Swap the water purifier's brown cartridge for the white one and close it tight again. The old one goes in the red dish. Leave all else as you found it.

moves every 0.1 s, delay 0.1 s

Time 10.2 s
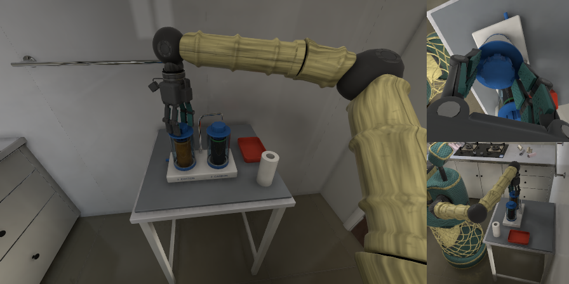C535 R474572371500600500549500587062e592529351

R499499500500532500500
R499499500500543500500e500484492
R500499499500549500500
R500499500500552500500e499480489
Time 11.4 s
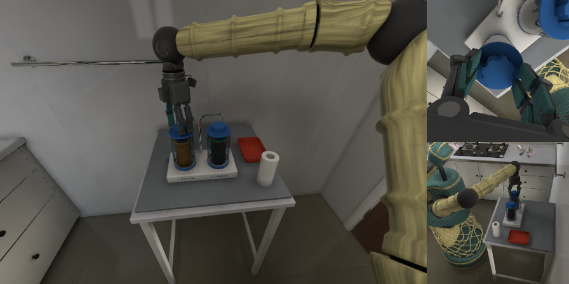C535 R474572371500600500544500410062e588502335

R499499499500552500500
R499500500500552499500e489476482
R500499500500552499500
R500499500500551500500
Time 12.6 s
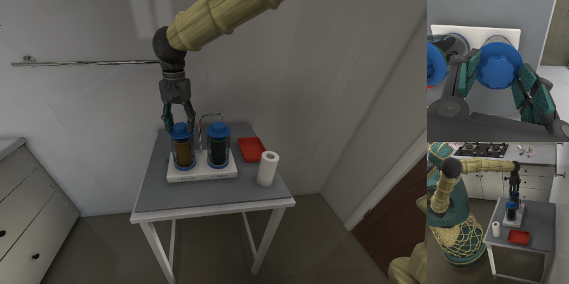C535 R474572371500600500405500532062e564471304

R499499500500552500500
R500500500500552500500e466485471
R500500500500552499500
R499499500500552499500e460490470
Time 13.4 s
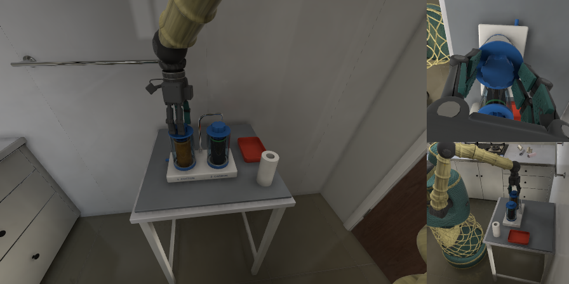C535 R474572371500600500532500595062e531462279

R500501500500535499500e472502483
R500501500500520499500
R500500500
hold
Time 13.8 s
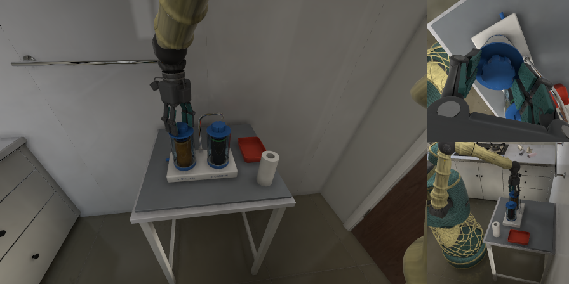C535 R474572371500600500561500579062e523463275

R500500500500499500478
hold
R500500500
hold
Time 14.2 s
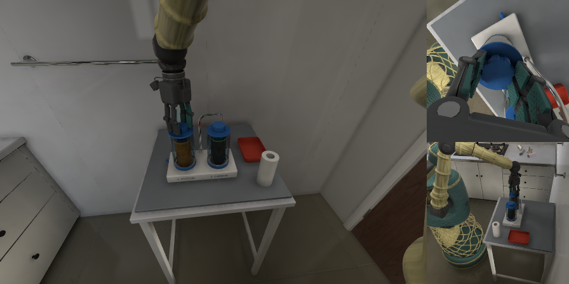C535 R474572371500600500561500579048e523463275

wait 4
R501500499
hold
hold
R501500499500486500500
R501500499500471500500
R501500499500459501500
R501500499500451501500e545500527
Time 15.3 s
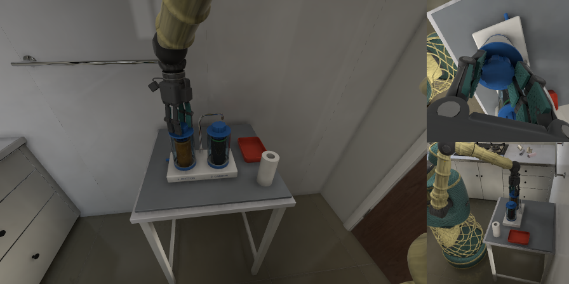C535 R474572371500600500536500593048e531462280

R501500500500447501500
R501500500500447501500e546507531
R501499500500447501500
R501499500500446501500e543512532
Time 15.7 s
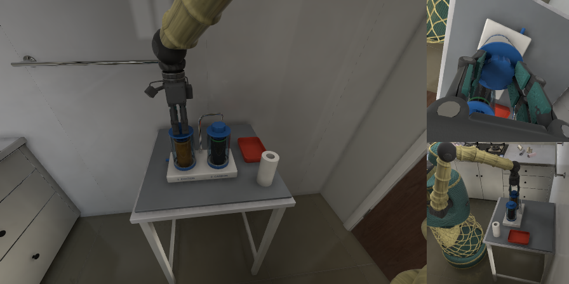C535 R474572371501600500460500592048e550465292

R501499500500447501500
R501499500500447501500e540518532
R501499500500447501500
R501499500499447501500e536523531
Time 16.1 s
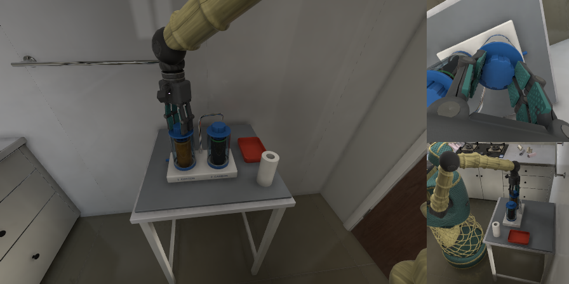C535 R474572371501600500407501536048e565472306

R501499500499447501500
R501499500499447502500e531525529
R501499500500447502500
R501499500499447502500e527527528
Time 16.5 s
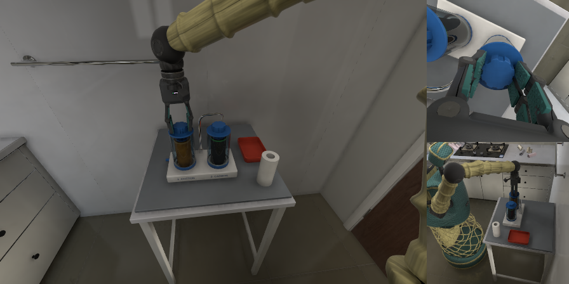C535 R474572371502600501409502458048e576481317

R501499500499447502500
R501499500499447502500e522529526
R501499500499448501500
R501499500498448501500e516530524
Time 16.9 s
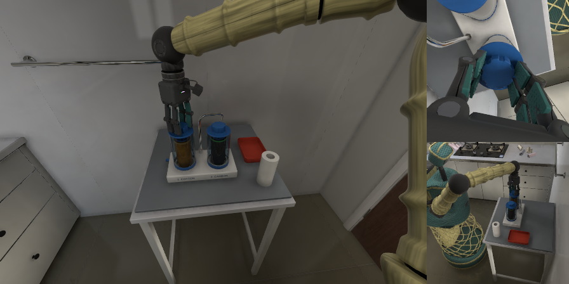C535 R474572371501600501457502410048e583490325

R501499500499447500500
R501499500499447500500e512528521
R501499500499447500500
R501499500499448500500e508527518
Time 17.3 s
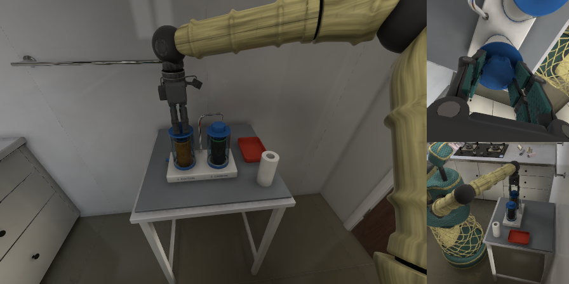C535 R474572371500600501543501410048e589504336

R501499500499448500500
R501499500499447500500e506525516
R501499500500447500500
R502499500500448500500e504523514
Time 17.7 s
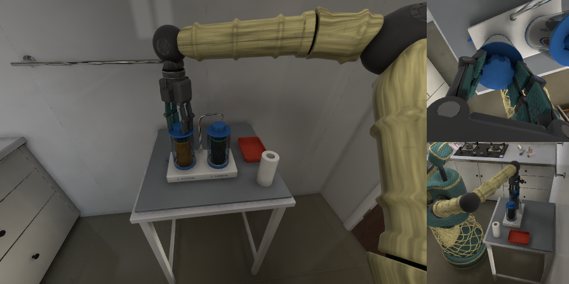C535 R474572371500600500595500468048e591514343

R502499500500448500500
R502499500500447500500e503523512
R502499500500447500500
R502499500500449500500e502522511
